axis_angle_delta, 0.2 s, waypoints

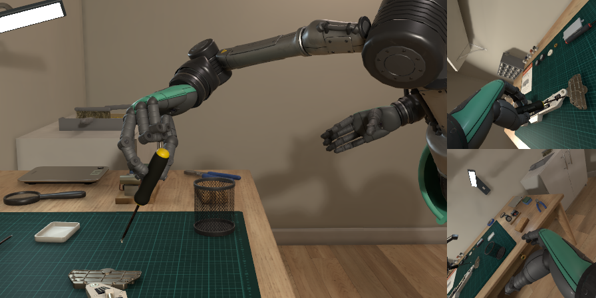R 467 50 912, 0 95 -32, 97 -8 -23, 96, tips 15 -12 123, 21 106 124, 4 106 125, -13 107 122, -28 104 102. L 469 603 924, -42 34 -84, -26 -93 -24, 16, tips 16 -29 125, 24 -59 126, 7 -62 126, -10 -42 60, -22 -40 54. Camera -75 1028 1080, 67 -72 -18, -73 -69 0

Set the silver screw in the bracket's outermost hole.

right position: 0.0 0.0 0.0
left position: 2.5 1.4 -0.2; rotation: 0.55 0.42 -0.72 14.5; gripper: 0.1; thumb: 0.0 -0.6 -0.2; index: 0.0 0.1 0.0; middle: 0.0 0.4 -0.1; ring: 0.0 0.0 0.0; little: 0.1 0.0 -0.1
